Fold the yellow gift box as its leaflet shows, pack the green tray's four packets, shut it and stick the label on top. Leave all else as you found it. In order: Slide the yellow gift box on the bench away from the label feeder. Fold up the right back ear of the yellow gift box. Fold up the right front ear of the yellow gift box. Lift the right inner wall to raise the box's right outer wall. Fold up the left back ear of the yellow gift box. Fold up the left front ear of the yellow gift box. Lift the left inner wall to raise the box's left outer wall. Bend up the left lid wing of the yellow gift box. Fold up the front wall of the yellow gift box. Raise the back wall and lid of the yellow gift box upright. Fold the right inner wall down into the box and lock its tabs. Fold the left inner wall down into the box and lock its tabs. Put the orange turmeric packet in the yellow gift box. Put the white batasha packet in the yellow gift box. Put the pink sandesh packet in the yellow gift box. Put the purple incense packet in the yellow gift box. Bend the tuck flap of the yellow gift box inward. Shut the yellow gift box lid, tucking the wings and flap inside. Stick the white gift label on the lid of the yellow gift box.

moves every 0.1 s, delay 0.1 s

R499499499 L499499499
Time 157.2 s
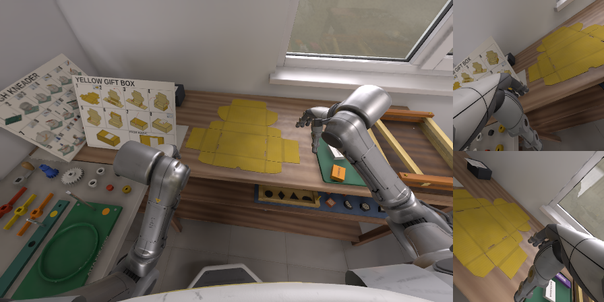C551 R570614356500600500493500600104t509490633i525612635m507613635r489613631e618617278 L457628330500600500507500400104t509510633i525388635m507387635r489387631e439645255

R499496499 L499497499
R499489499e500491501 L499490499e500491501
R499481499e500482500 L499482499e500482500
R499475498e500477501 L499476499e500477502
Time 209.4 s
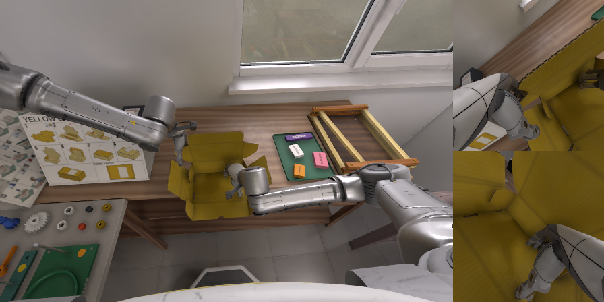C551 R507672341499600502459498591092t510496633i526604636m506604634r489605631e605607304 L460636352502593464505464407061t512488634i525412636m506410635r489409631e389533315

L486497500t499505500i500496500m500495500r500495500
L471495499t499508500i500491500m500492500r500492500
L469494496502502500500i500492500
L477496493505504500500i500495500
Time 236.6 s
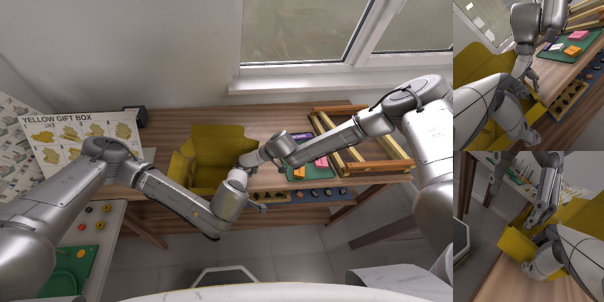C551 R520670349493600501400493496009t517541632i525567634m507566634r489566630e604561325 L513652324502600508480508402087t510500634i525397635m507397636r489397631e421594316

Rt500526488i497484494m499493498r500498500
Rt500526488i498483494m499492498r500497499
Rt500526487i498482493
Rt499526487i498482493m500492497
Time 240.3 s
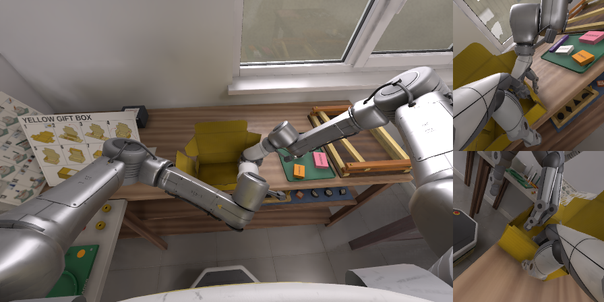C551 R525670357494600500402494483003t518544632i524564635m506563634r489563630e599558328 L522652331501600508493509401087t510500634i525397635m507397636r489397631e433597317

Rt492527487 L498501498
Rt492527487 L497504498
R499500499t492527487 L497506498
Rt492527487 L498507499500499500500
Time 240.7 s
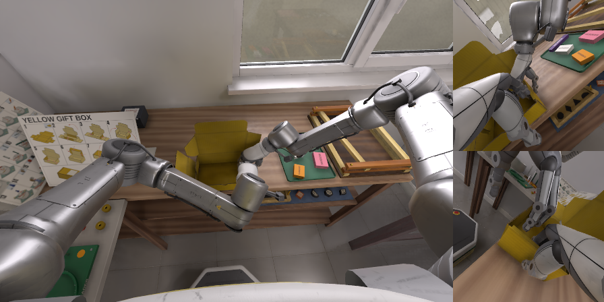C551 R525670357494600500402494483003t518544632i524564635m506563634r489563630e599558328 L521654331501600508493508401087t510500634i525397635m507397636r489397631e432597316

R499501499t492527487 L498508499
Rt492527487r500499500 L498508499
Rt492527487 L497511499
Rt492527487 L497514500
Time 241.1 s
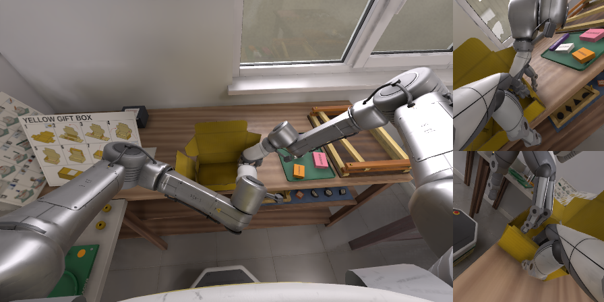C551 R525670358494600501402494483003t518544632i524564635m506563634r489563630e599559329 L521656331502599511494511401087t510500634i525396635m507397636r489397631e432599316

Rt492527487r500498500 L497516501i500502501e499502499
Rt492527487m500491496 L497519501
Rt492527487 L496521501
Rt492527487r500497499 L496522502i501503501
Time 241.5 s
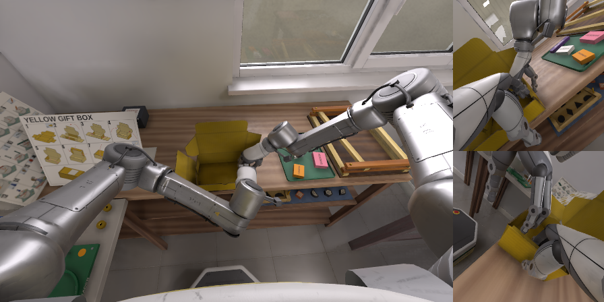C551 R526671359494600501402494483003t518544632i524564635m507563634r489562630e599559330 L521657332503599515493515401088t510500634i524395635m507397636r489397631e432600316

Rt491526488i499483493 L496523503i501505502
Rt491525488m499492496 L496524503
Rt491524489i498485494 Li501506502
Rt490523490i497487495m500493497 L495523504i501508502
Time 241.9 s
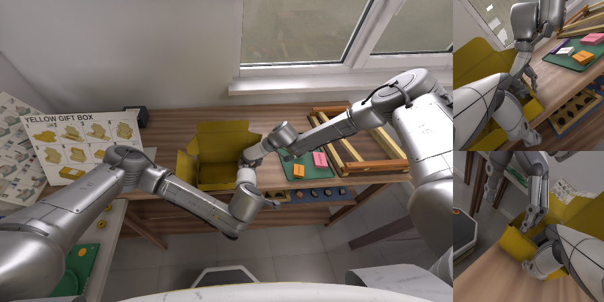C551 R526671359494600501402494483004t517543632i526563635m506562634r489562630e599559331 L522658332505598518493518402089t510500634i525394635m507397636r489397631e432601316

Rt491523490r500498500 L496520505
Rt491522490i498486495 L497511503i499515503
Rt491526488i498483494m499492496r500497499 L498503501i498519504
Rt492527487i497483493m499491496r500496498 L499498500i498521504e502492506
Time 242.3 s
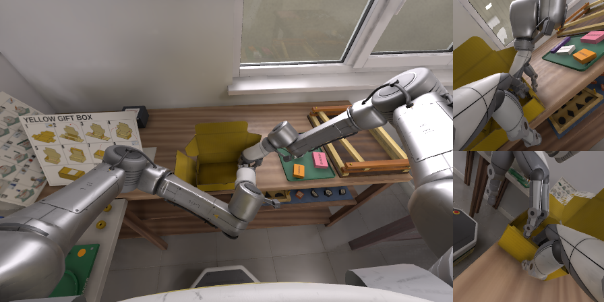C551 R525670358494600501402494483004t518544632i526564635m507563635r489562631e599559329 L521658332503599516494516401092t510500634i527387634m507397636r489397631e431601315

R500500499t492527487 L500497499i498522503
Rt492527487m499491495 Li498520502
Rt492526487i497482492 Li498519501
Rt492526487
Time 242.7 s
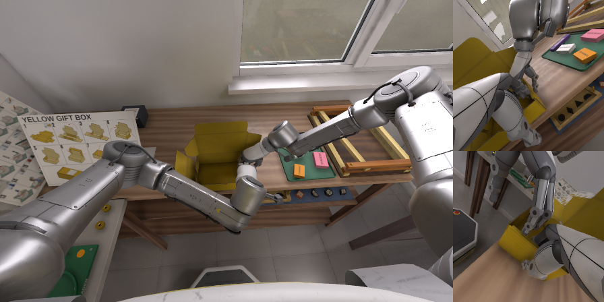C551 R525670357494600500402494483003t518544632i525564635m506563634r489562630e599558328 L521656332502599511494511401087t510500634i525397636m507397636r489397631e432598316

Rt492526487
Rt492526487
Rt492526487 L499504498i500511501
Rt492526487 Li500510501
Rt492526487 Li500508501
Rt492526488
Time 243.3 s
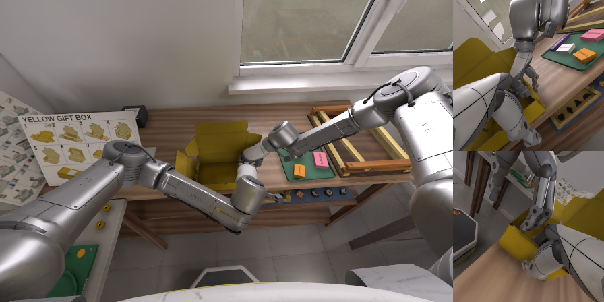C551 R526670357494600500402494483003t518544632i525564635m506563634r489562630e599558328 L521656332501599511494511401084t510500634i524402636m507397636r489397631e432598316

Rt492526488 Li501506501
Rt492526487 L498501498
Rt492526487 L498493498i501505501
Rt492526487 L499486499t500497500i500503499m500503500r500504500
Rt492526488 L498484500t501494500i500500499m500506500r500507500
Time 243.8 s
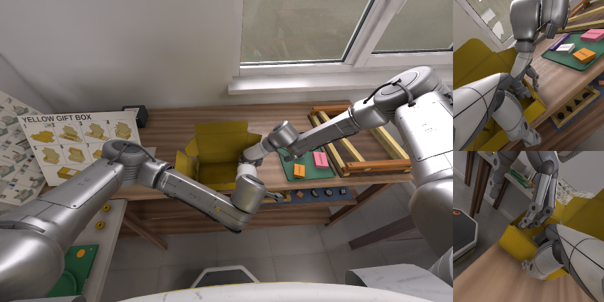C551 R525670357494600500402494483003t518544632i525564635m506563634r489562630e599558328 L521654331501600509494509401082t510500634i525407637m507398636r489397631e432598316

Rt492526488 L495488500501501500500t501491500i500502499m500509500r500510500
Rt492526488 L491492500502501500500t502490500i500506500m500510500r500510500
Rt492526488 L487494501503501500500t502489500i500509500m500510500r500510500e488492502
Rt492526488 L483495503504501500500t502489500i500510500m500511500r500510500
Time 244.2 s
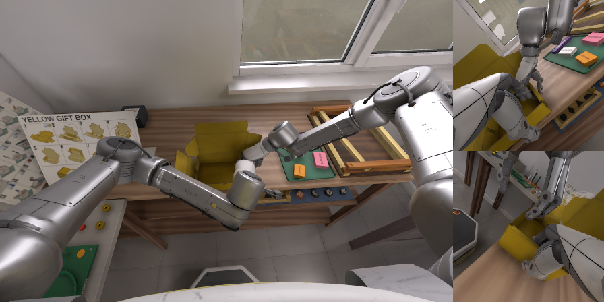C551 R525670357494600500402494483003t518544632i525564635m506563634r489562630e599558328 L518649332501599511493511401064t512490634i525410636m507409636r489410631e430596317

Rt492526487 L477494505505502499500t502489500i500511499m500511499r500511500
Rt492526487 L468493507507503499500t502491500i500511499m500511499r500511500
Rt492526488 L461492509509504499500t501491500i500511500m500510500r500511500e458486496
Rt492526488 L458493509509504499500t501491500i500504500r500505500e456483494
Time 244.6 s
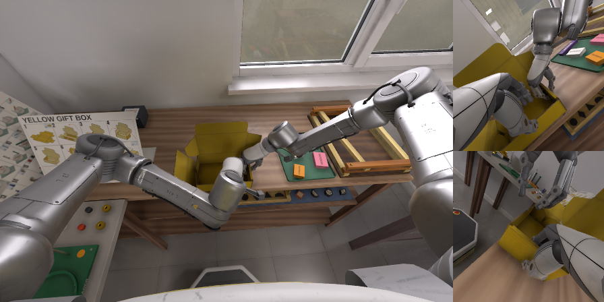C551 R525670357494600500402494483003t518544632i525564635m506563634r489562630e599558328 L507647335503598520489520403037t514477634i525424635m507423635r489424631e419592317

Rt492526488 L458493510510504498500t501496500i500504500m500504500r500504500e455483490
Rt492526488 L459494512512504498500t500497500m500504500e454486486
Rt492526488 L459496513512504498500t500499500i500501500m500501500r500502500e456486483
Rt492526488 L460499516511504499500t501488497i499506498m500504499e459485482
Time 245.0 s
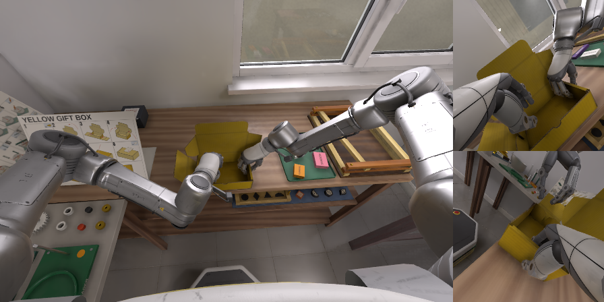C551 R526670357494600500402494483003t518544632i525564635m506563634r489562630e599558328 L489643341507593536484536408025t515470634i525430635m507429635r489429631e399585313

Rt492526488 L462501519508504499500t500499500i500501500m500501500e463483482
Rt492526488 L466501522504504499500t500495499i500502500m500502500e468481484
Rt492526488 L471500520501505500500t501488496i499507498m499504498e473478487
Rt492526488i498482492 L477498515500506500500t499503501i500499501m500499500e478479489
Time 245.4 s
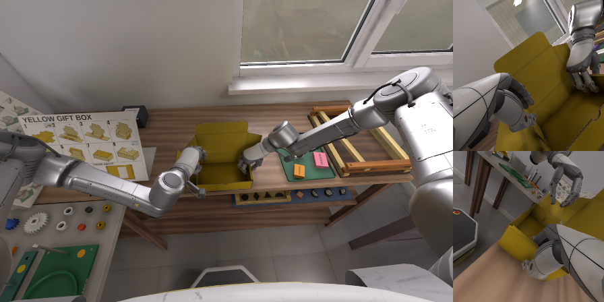C551 R526670357494600500402494483003t518544632i525564635m506563634r489562630e600558328 L474644350511589544479545413016t516464633i525432635m507431635r489430631e383578305

Rt492526488 L481497512500507500500e482480491
Rt492526488 L484496513500507500500e485482492
Rt492526488i497483493 L486497515500507499500e489486493
Rt492526488 L488498517500507499500i500499500
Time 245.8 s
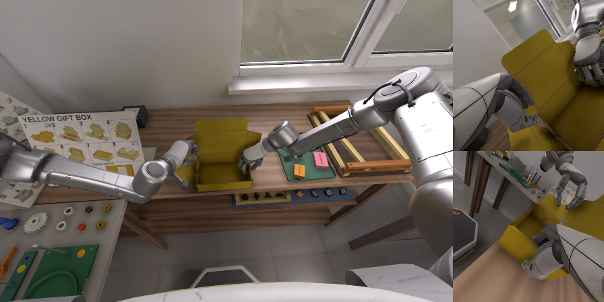C551 R526670357494600501402494483003t518544632i526564635m506563634r489561630e600558328 L466643357515589542469545416021t516468634i525431636m507430635r489430631e375570301

Rt492526488m500491496 L489498518500507500500
Rt492526488i496482492 L492499519500506500500
Rt492526488 L494500516500505499500
Rt492526488i497480492 L498499508
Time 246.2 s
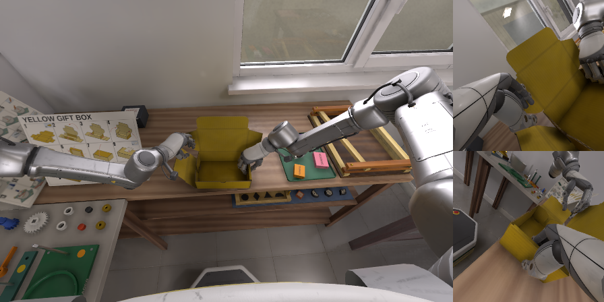C551 R526670357494600501402494484003t518544632i524565635m507562634r489560630e600558328 L463642365519589541461545420022t515468634i525430636m507430635r489430631e372565299

Rt492525488i498479491
Rt492525488
Rt492526488
Rt492526488i497480491
Rt492526488
Rt492526488 L502499499
Rt492526488
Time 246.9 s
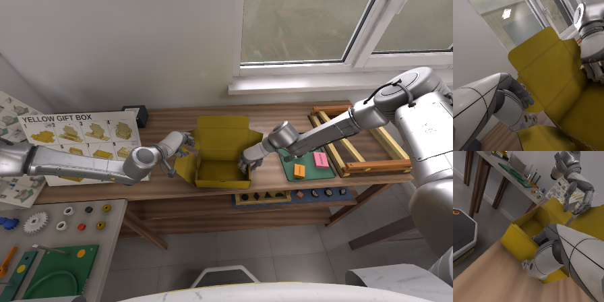C551 R526670357494600501402494484003t518544632i525565635m507562634r489560630e600558328 L462642366521589540461545420022t515468634i525430636m507430635r489430631e371566298

Rt492526488 Lr500499501
Rt492526488
Rt492526488
Rt492526488
Rt492526488i497479491
Rt492526488 L501499498
Rt492526488 L502494490r500499499e500495501
Rt492526488 L502488480e497489499
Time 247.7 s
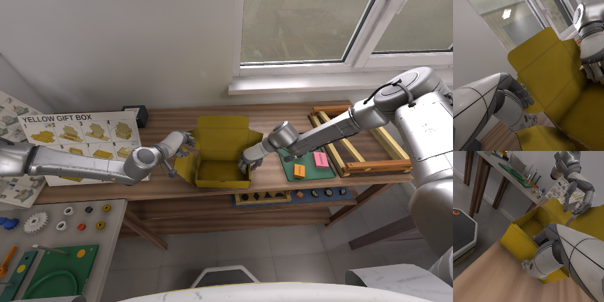C551 R526670357494600501402494484003t518544632i525565635m507562634r489560630e600558328 L463642365521589540461545420022t515469634i525430636m507430635r489430632e371566298

Rt492526488 L500486479500503501500e493488495
Rt492526488 L497488484500507501500r500501500
Rt492526488 L493491490499512501500r500501500
Rt492526488 L489492494499515501500t500501500i500499500m500499500r500499500
